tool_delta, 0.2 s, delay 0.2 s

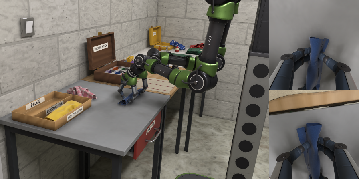R 51 557 1580, -3 100 1, 92 4 -38, 17, tips 0 -20 144, 12 13 146, -12 14 147. L -11 557 1445, -3 100 2, -92 -4 38, 16, tips 0 18 144, 12 -15 146, -12 -16 146. Base. Camera 1381, 2 33 94, 100 -5 0

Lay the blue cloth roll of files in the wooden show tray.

R501501504499500500485t500504499i500498499m500494498 L500499503501500500485t500497499i500503500m500504499 B500500500
